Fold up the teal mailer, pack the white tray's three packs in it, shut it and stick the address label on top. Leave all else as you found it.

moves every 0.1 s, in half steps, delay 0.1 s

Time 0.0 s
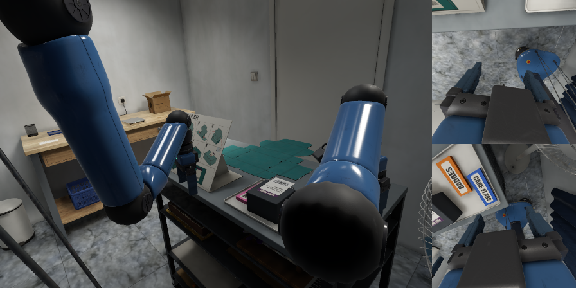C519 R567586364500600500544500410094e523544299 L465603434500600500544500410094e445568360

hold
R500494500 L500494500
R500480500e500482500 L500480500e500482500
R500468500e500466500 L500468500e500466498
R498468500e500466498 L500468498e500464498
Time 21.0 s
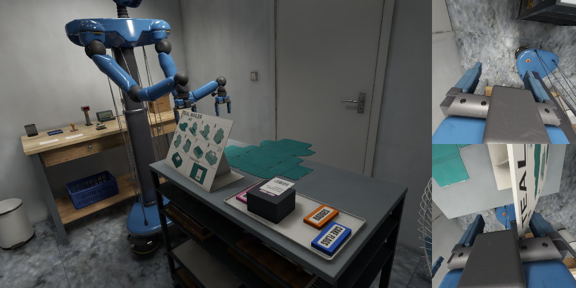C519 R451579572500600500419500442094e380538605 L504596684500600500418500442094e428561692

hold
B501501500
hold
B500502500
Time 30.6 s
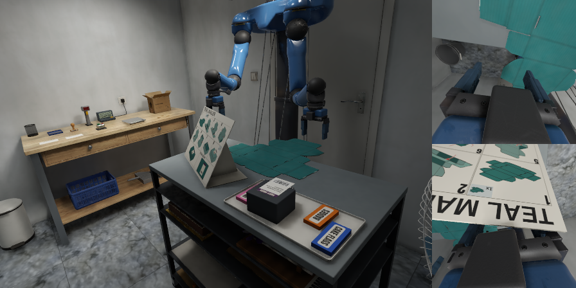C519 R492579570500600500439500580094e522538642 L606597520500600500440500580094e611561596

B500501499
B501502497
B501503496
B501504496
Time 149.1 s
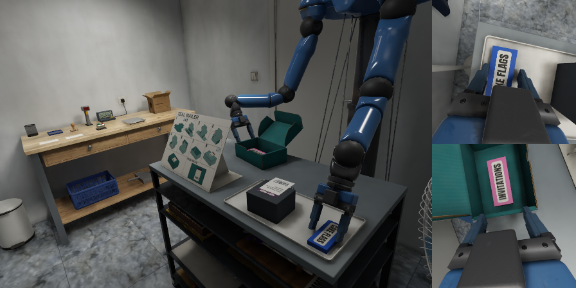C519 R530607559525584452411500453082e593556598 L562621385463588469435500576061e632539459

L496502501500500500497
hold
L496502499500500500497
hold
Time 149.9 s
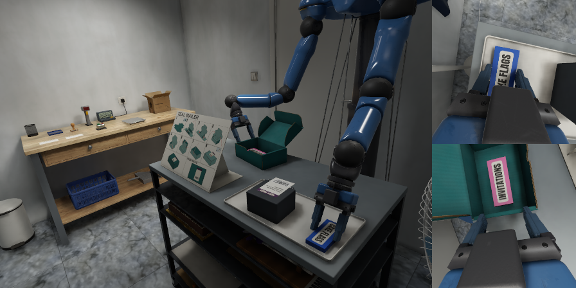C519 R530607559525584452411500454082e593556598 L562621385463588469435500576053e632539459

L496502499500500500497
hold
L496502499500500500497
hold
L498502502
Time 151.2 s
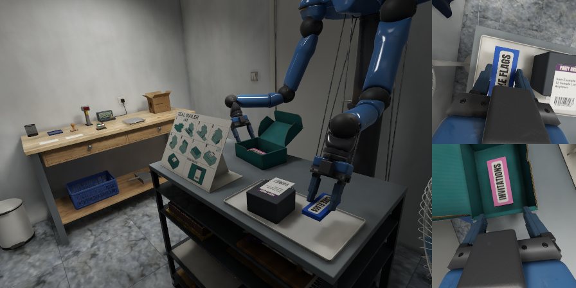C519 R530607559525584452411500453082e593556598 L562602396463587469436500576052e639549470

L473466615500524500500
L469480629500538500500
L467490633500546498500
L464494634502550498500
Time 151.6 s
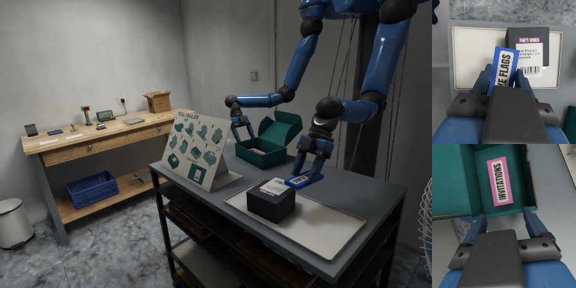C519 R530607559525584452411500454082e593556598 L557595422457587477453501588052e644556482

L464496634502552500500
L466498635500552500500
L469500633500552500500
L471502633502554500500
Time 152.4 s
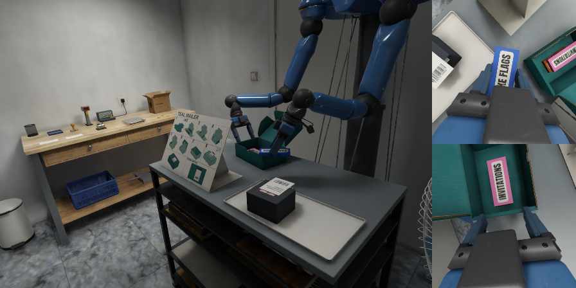C519 R530607559525584452411500454082e593556598 L547593481454588515531500595052e647559496

L487514633502558498500
L489514632502558500500
L489516632500560500500
L490516626500558500500
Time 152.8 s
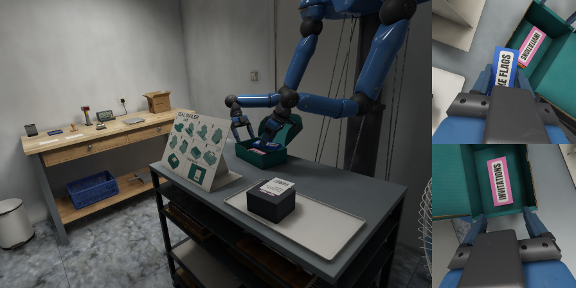C519 R530607559525584452411500454082e593556598 L545596511465588533569500573052e644559501

L491512602502546498500
L494510572502532498500
L495506538502518500500
L494504511
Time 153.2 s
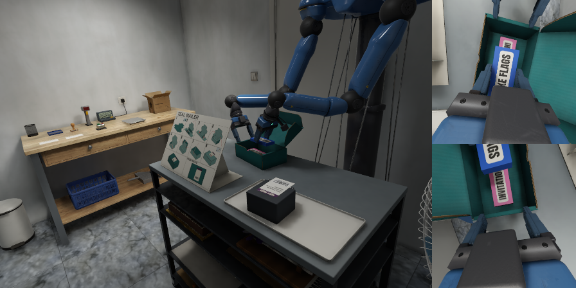C519 R530607559526584452411500454082e593556598 L545598531477588542588500548052e637556505

hold
hold
L493520505
L488542512
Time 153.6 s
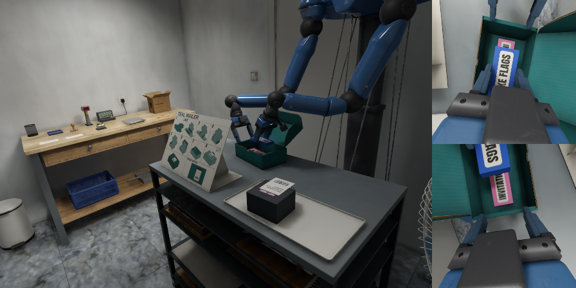C519 R530607559525584452411500454082e593556598 L545598531477587543588500547052e637556505

L485562520
L485570520
L488560512
L493542503498500500516
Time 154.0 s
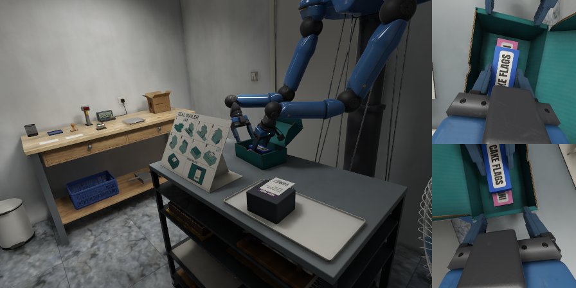C519 R530607559525584452411500454082e593556598 L543611535477587543588499547052e635555507

L496522499
hold
hold
hold
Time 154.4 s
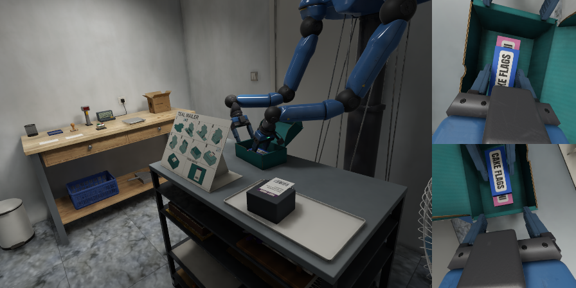C519 R530607559525584452411500454082e593556598 L542615536477588542588500547063e634555507

hold
L496502499
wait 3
L496500499
L499484496
L501462492
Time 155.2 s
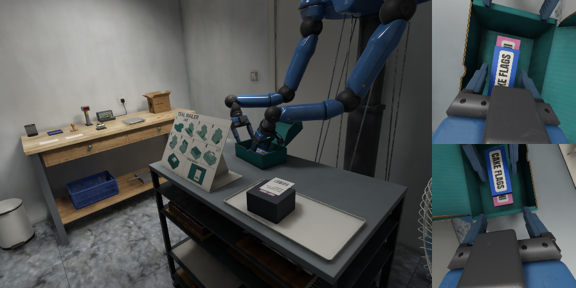C519 R530607559525584452411500454082e593556598 L542614536477588542588500547068e634555507

L507436481502500498500
L517420468508498497497
L539426451523490491500
L562442436541480484500
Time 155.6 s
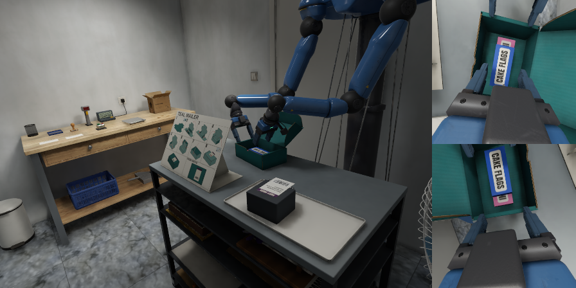C519 R530607559525584452411500454082e593556598 L545601531477587544588499548068e638556505

L573454428551476481497
L577460426556474478497
L581468445559474472497
L581476471559474466497
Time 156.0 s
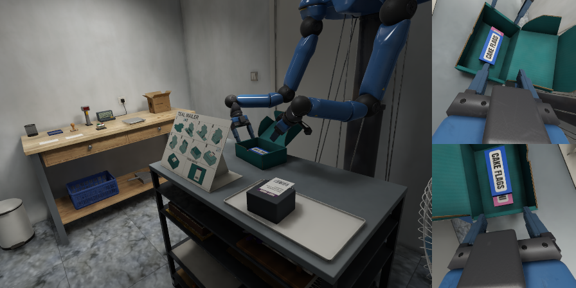C519 R530607559525584452411500454082e593556598 L561590516478570568576469557062e650560498

L580486504563476459497
L580496532565478453497
L580504550563478453497
L579508558557478458497
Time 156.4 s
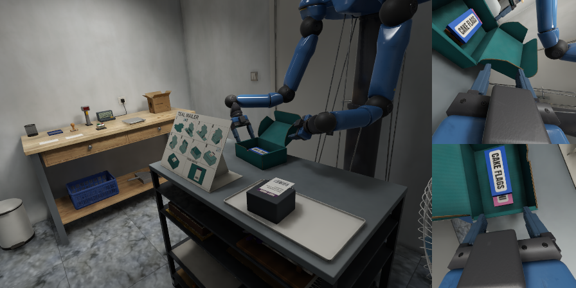C519 R530607559525584452411500454082e593556598 L582586517478534592546421540054e663563500

L575510557545474468497
L567512552531472478497
L553510540520476487497
L536508527513482492497
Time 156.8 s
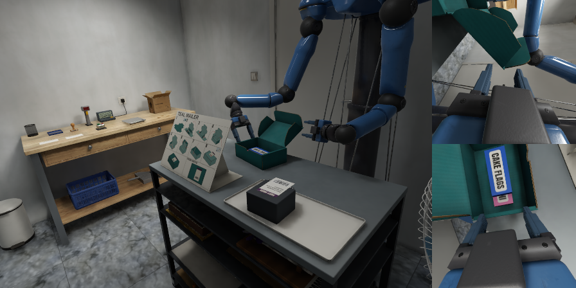C519 R530607559525584452411500454082e593556598 L599588529464511593521404519048e684562512

L516506514507490495497
L499504504502496498497
L494502499500500500500
hold
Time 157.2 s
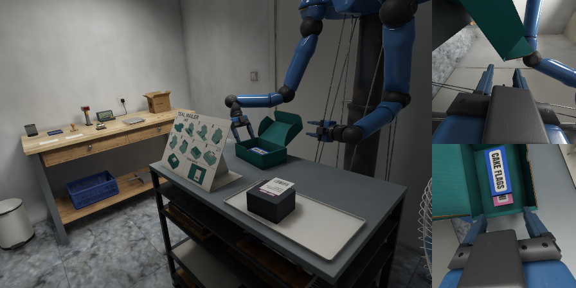C519 R530607559525584452411500454082e593556598 L603589532458508590517403516044e693560517

L494500501500500500500
L486500512500490500500
L478498527500480500500
L465496547500474500500
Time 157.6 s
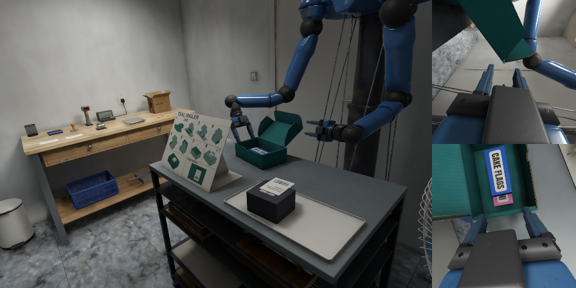C519 R530607559525584452411500454082e593556598 L602589534454508588516403517044e694560517

L452490556501470496500
L443472532509474477500
L435454503522480459500
L425446485528484447500
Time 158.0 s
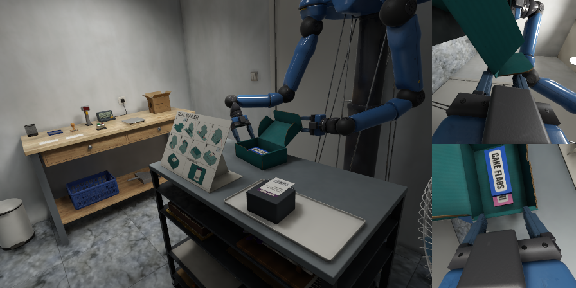C519 R530607559525584452411500454082e593556598 L592584543439510578502401514044e703557512

L421450476529486441500
L419458472531488438500
L417466470533488436500
L416478468533488436500
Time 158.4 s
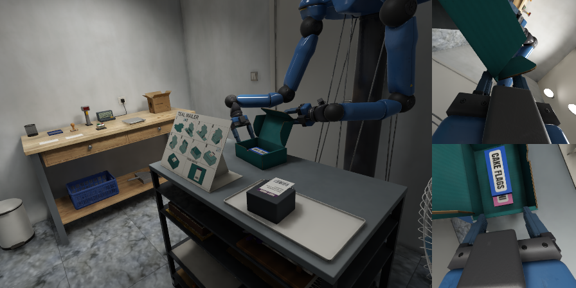C519 R530607559525584452411500454082e593556598 L576573537438521576458410491044e692561509

L414490465533490438500
L414504465531492438500
L414516467531494436500
L423524471529494440500
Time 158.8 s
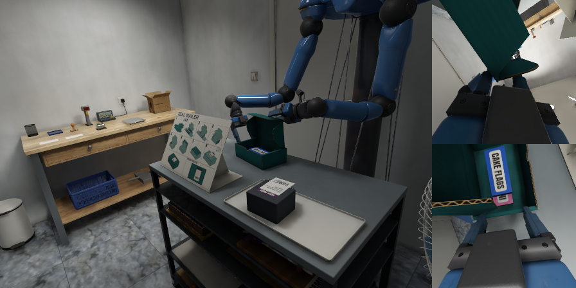C519 R530607559525584452411500454082e593556598 L558572530445530578423444468044e669563504

L433530474526494443500
L448536480524494445500
L462540486522492447500
L469542488519492450500
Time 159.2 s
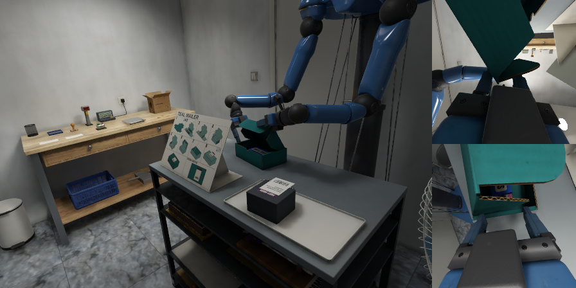C519 R530607559525584452412500453082e593556598 L545578525457535583410489458044e649560498

L473538490519492454500
L483524493510494471500
hold
L496504501500500498500
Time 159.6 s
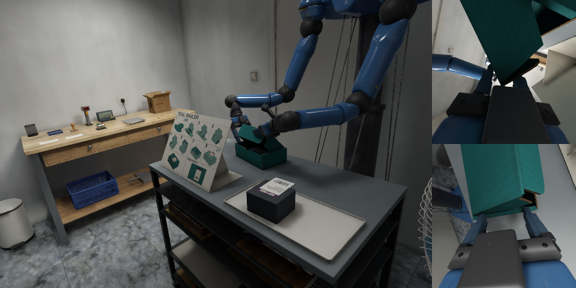C519 R530607559525584452412500453082e593556598 L541584523463537585413518454044e639556495

hold
hold
hold
L490524497507496481500
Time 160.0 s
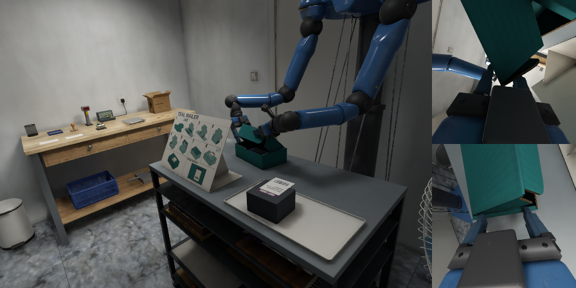C519 R530607559525584452412500453082e593556598 L541584523463537585413518454044e639556495

L485544494516490460500
L483548491519486454500
L483546490516486458500
L481544489513486464500
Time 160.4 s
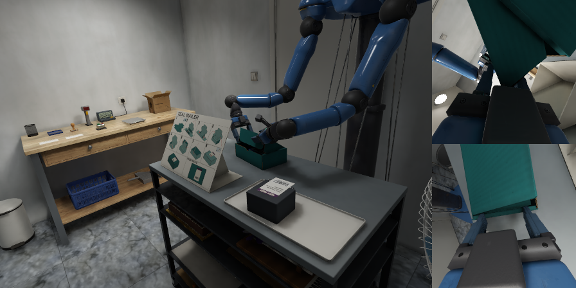C519 R530607559525584452412500453082e593556598 L539592522466537586425545451044e634554494

L477540489508486473504
L469526488492490499500
L463516489478494523505
R504524499 L468522495472494526500
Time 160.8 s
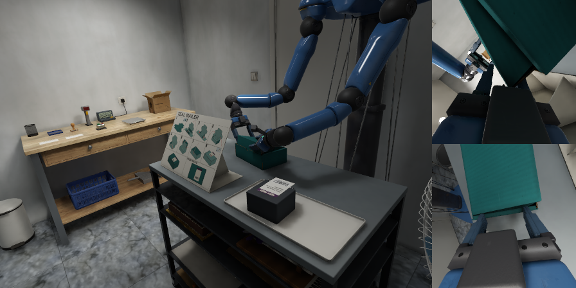C519 R530607559525584452412500453082e593556598 L535598520464539585435554447045e629551492

L479536503471492520500
L487542508476490513500
L489536506483492508500
L493522503492496503500
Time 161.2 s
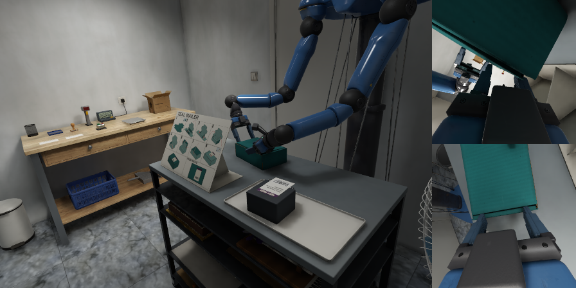C519 R530607559525584452412500453082e593556598 L531605520452549573431530434050e632553495

hold
hold
L506488489
L514472476498500500500
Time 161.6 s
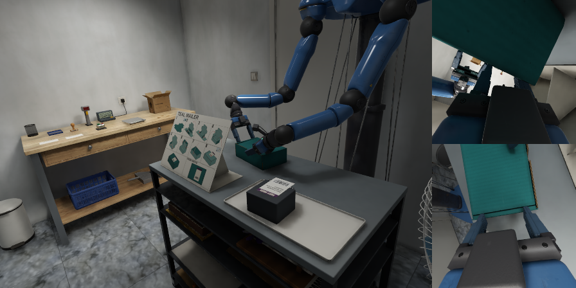C519 R530607559525584452412500453082e593556598 L531606520451550571432528433050e633554496

L517462464493504509500
L518462456485510520504
L516470448470520538500
L513482441456530556506
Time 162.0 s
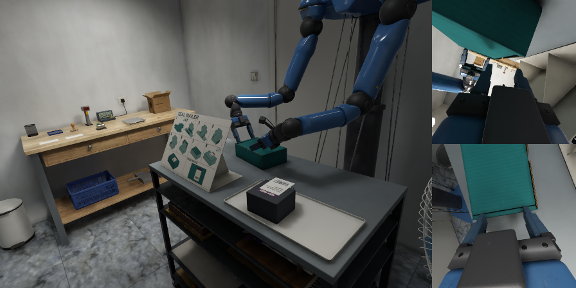C519 R530607559525584452412500453082e593556598 L535599513449550570428518434050e640557495

L509492441451534562500
L506496442451532560503
L506496444451532560500
L506496446449532557500
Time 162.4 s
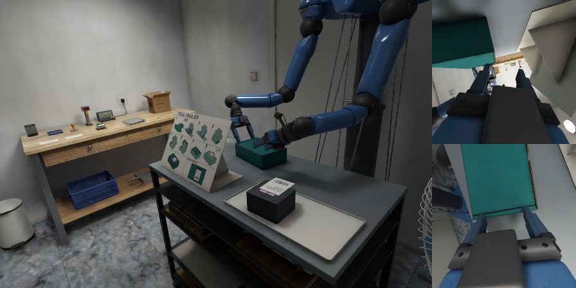C519 R530607559525584452412500453082e593556598 L538595498441550564420456460058e645558493

L506496446447532557500
L508496445445532557500
L508498445444530555500
L506496446442528552500
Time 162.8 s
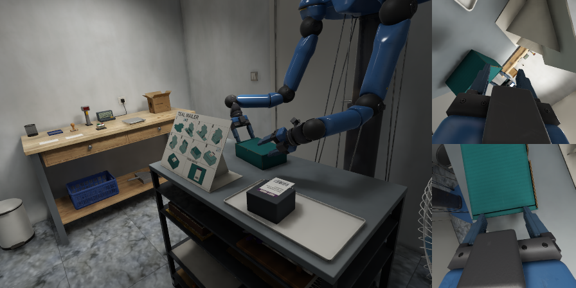C519 R530607559525584452412500453082e593556598 L541594486435547559444417505058e647559491

L506496446440528552500
L506496444438530552500
L506496444438528550500
L506496444437528547500
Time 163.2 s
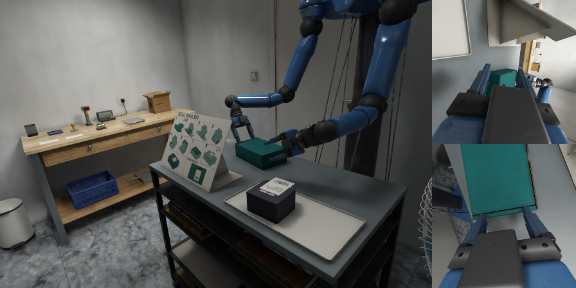C519 R530607559525584452412500453082e593556598 L543592474428545553486416553058e650559489

L508496447435528545500
L508496445433526545500
L506496444433526543500
L506496444431526541500
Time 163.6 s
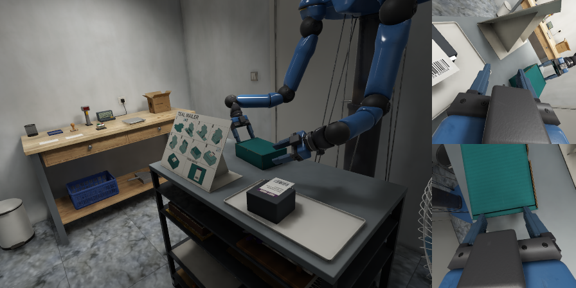C519 R530607559525584452412500453082e593556598 L546591462422543546525454585058e651559487

L506496444430526540500
L508498447430524538500
L508496445428524536500
L508496445426524536500
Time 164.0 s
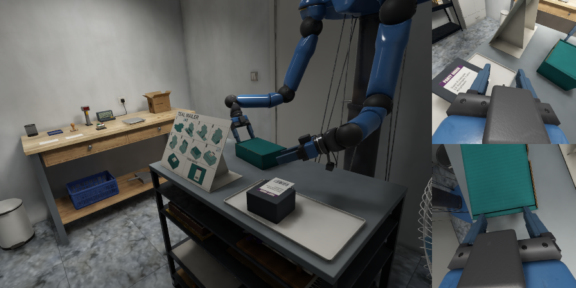C519 R530607559525584452412500453082e593556598 L549590449418541539547513587058e652558484

L508496445426524534500
L506496446429522532500
L504496456442518526500
L502498470459512518500
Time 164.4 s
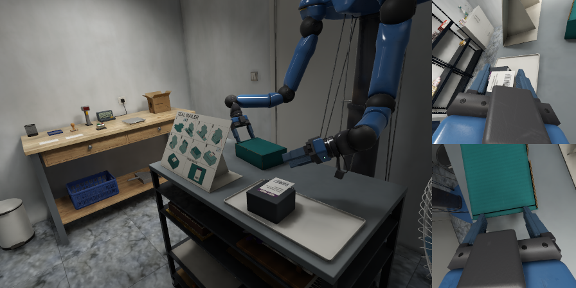C519 R530607559525584452412500453082e593556598 L551588437413538532550566556058e652557481

L498500486478506511500
L497502495
hold
hold
L494514501
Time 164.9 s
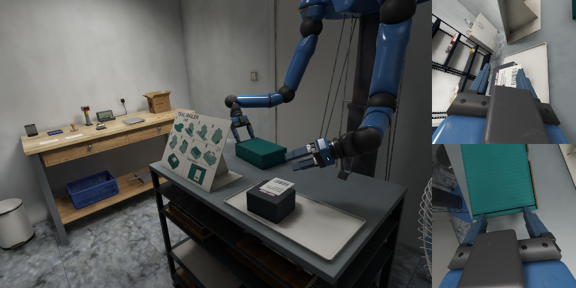C519 R530607559525584452412500453082e593556598 L552588434412537530547577544058e652557479

L494528501
L496540499
L496548499
L493544495498502498500
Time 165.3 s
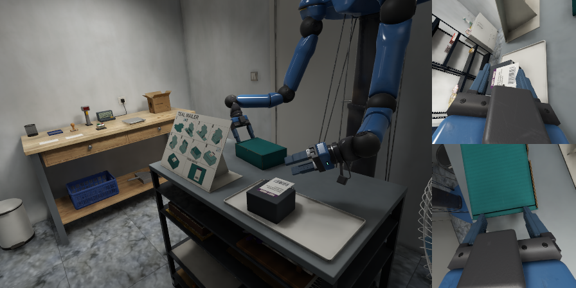C519 R530607559525584452412500453082e593556598 L552593435412537530547577544058e651557479

L489536492
L484522488500500500500
L482514487500500500495
L485506492
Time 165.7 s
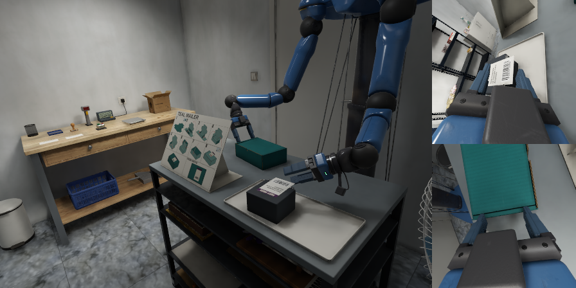C519 R530607559525584452412500453082e593556598 L550600433412537531547577543058e648555475

hold
L496502499
hold
hold
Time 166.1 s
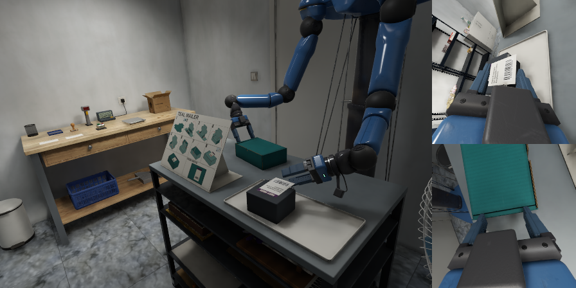C519 R530607559525584452412500453082e593556598 L549601432412537531547577543058e647553473

hold
L496502499500500500495
hold
L496502499500500498495
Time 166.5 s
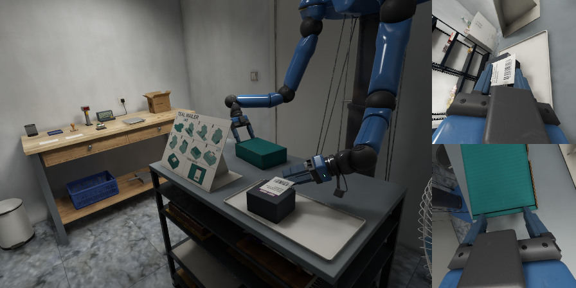C519 R530607559525584452412500453082e593556598 L549601432412537531547577543048e647553473

hold
L496502499500500500495
hold
L496502499500500500495
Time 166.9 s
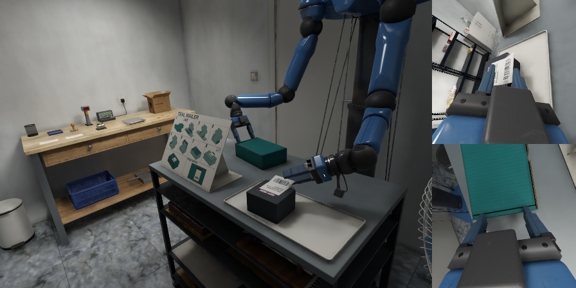C519 R530607559525584452412500453082e593556598 L549601432412537531547577543038e647553473

hold
L496502499500500500495
hold
L496504499500500498495
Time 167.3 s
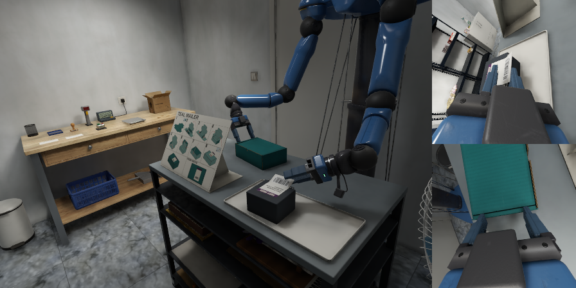C519 R530607559525584452412500453082e593556598 L549601432412537531547577543028e647553473

hold
L496502499500500500495
hold
L496502499500500500495
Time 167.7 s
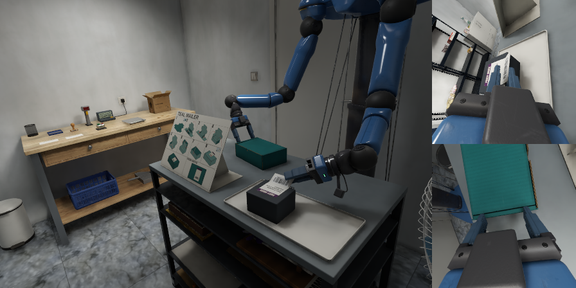C519 R530607559525584452412500453082e593556598 L549601432412537531547577543018e647553473

hold
L494502501500500498496
hold
L496502499500500500497
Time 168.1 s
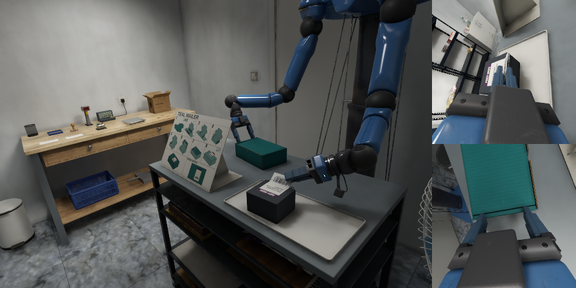C519 R530607559525584452412500453082e593556598 L549601432412537531548577543008e647553473

hold
L496502497500500500497
hold
hold
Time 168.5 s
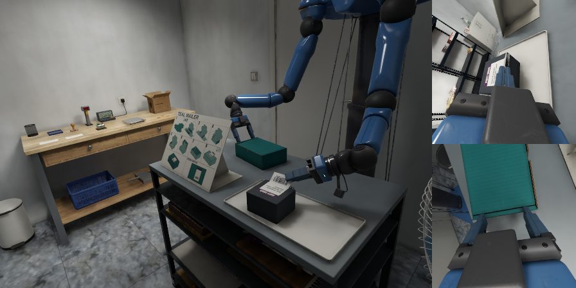C519 R530607559525584452412500453082e593556598 L549601432412537531548577543000e647553473

hold
L496502501
hold
hold
